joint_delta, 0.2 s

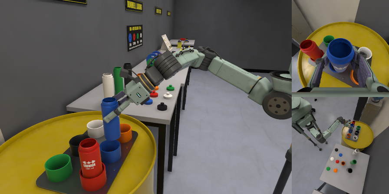R joints 17 109 -80 107 67 -64 -119, 726 417 169, 60 51 -62, 65 -76 0, 54. Torso joints 618. Base. Camera 342 811 452, 48 -79 -39, -85 -52 0

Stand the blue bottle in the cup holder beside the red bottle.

R471497491483490503506486 B500500500
